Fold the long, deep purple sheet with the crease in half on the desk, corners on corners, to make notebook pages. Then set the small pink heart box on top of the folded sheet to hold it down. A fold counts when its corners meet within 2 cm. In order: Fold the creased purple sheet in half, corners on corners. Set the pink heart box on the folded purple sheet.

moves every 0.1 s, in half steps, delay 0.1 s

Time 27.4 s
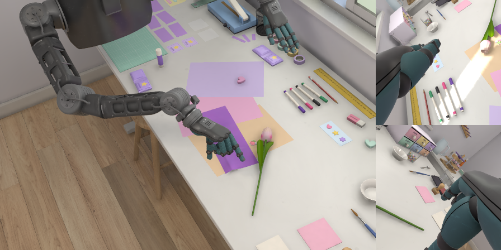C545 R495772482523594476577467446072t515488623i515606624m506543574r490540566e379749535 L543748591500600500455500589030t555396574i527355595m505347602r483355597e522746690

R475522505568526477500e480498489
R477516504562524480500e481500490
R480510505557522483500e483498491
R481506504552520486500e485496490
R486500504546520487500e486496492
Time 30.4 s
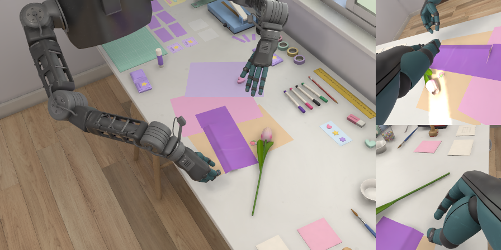C545 R487788487551575542548516414002t516534623i516559624m506543573r490540566e372753534 L529767561500600497547503588030t555396574i527355595m505347602r483355597e528747666

L479526459498538501500
Rt500497501 L479526459499538498500
L479526459499538498500
Rr500500499 L480526458499538498500
L480526458498540501500
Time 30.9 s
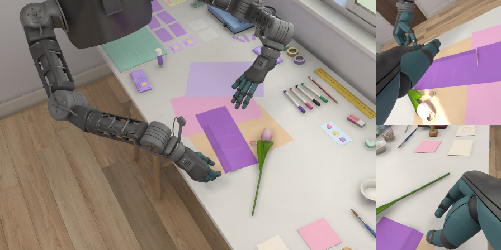C545 R487788487551575542548516414013t515527624i515566625m506543574r490540566e372753534 L523773551499600496574503567030t555396574i527355595m505347602r483355597e526752649

L480526458498538501500
L479524459500536500500
L481522463499534498500
L485518470499528498500
L490514478500520500500
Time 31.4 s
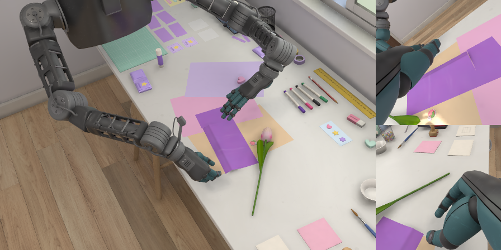C545 R487788487551575542548516414014t515527625i515566625m506543574r490540566e372753534 L518780541498600496591503541030t555396574i527355595m505347602r483355597e522753633

L494506490500512500500
hold
hold
hold
B500504498
B500514492
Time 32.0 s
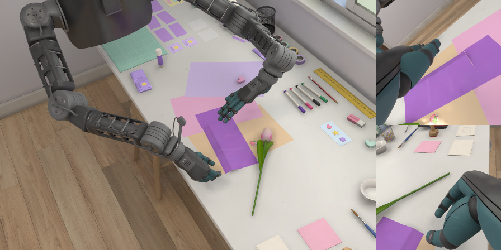C545 R487788487551575542548516414014t515527625i515566625m506543574r490540566e372753534 L518780539498600496593503536030t555396574i527355595m505347602r483355597e522752630

B500529484
B500544476
R508500505500500500500 B499555470
R506500501 B498561467
B496561467
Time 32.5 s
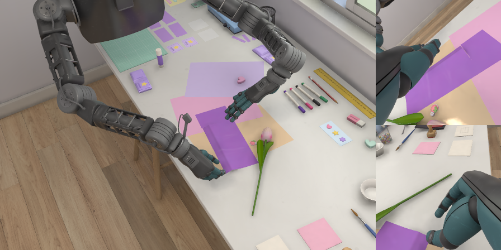C545 R493788489554575538541516410014t515527625i515566625m506543574r490540566e384753547 L527780539498600496596503529030t555396574i527355595m505347602r483355597e540752629

B495557469
B495547473
B496534480
B497519489
hold
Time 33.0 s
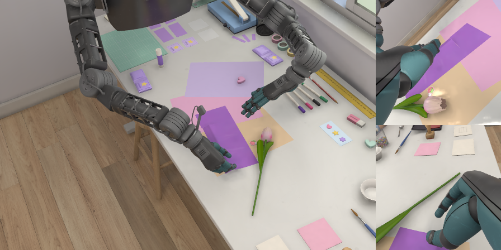C545 R501788494557575533532516407014t515527625i515566625m506543574r490540566e395753560 L540780541497600497598503520030t555396574i527355595m505347602r483355597e558752629

hold
hold
hold
hold
hold
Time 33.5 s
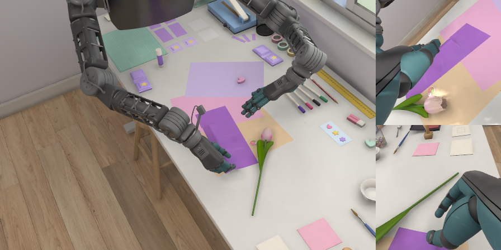C545 R500788493557575532532516407014t515527625i515566625m506543574r490540566e395753560 L539780540497600496598503520030t555396574i527355595m505347602r483355597e558752629

hold
hold
R508518506
R514534514
R516540516
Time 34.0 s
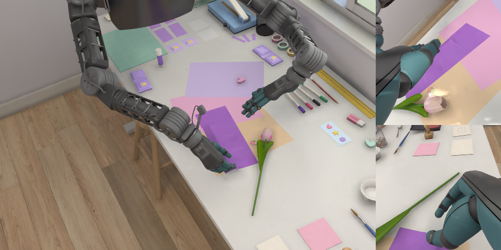C545 R501790494557576532532516407014t515527625i515566625m506543574r490540566e396754561 L539780540497600496598503520030t555396574i527355595m505347602r483355597e558752629

R512532511
R505524506
R501518502
R500518500
R500516500
